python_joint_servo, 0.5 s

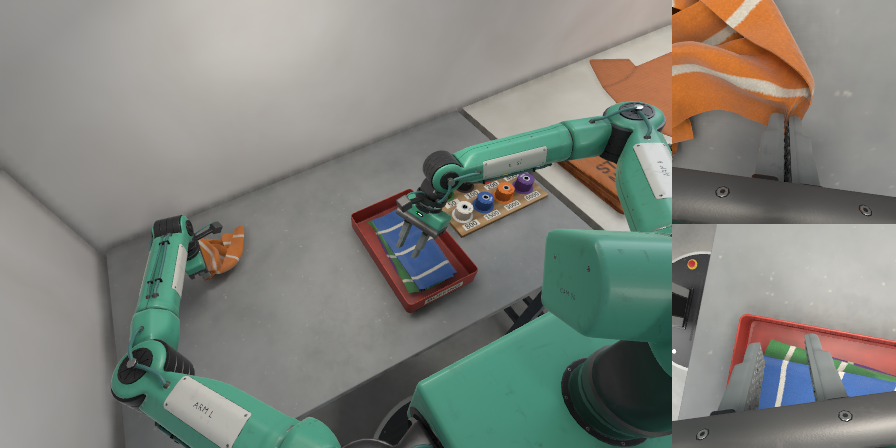R joints 86 41 -95 115 -78 63 -41, 473 -57 194, -16 43 -89, 94 35 0, 34. L joints 72 41 -81 54 81 -79 -75, 735 439 65, 1 0 -100, -100 -4 -1, 2. Torso joints 700. Base. Camera 87 242 957, 56 -18 -80, -42 -90 -9
right.servo_j([1.504, 0.716, -1.653, 2.010, -1.363, 1.098, -0.719])
right.gripper.move(0.034)
left.servo_j([1.259, 0.720, -1.420, 0.944, 1.412, -1.376, -1.314])
left.gripper.move(0.002)
torso.move(0.700)
base.move(0.000, 0.000, 0.000)

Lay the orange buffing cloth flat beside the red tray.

right.servo_j([1.502, 0.716, -1.655, 2.010, -1.365, 1.096, -0.721])
left.servo_j([1.348, 0.818, -1.411, 1.221, 1.423, -1.508, -0.888])
left.gripper.move(0.000)
torso.move(0.701)
